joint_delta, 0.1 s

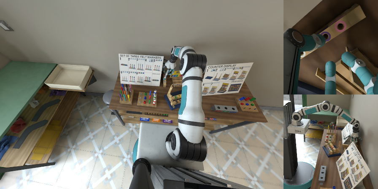R joints 2 60 61 5 59 86, 752 1 93, 0 8 -100, -1 -100 -8, 37, tips 0 -26 147, 113 -37 129, 16 21 146, -16 21 147, -111 -36 130. Torso joints 693. Base. Camera 11 194 844, 51 5 -86, 10 -99 0

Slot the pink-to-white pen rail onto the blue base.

R490513506489479514501t500500500i499501501m500500500r500500500l498499498
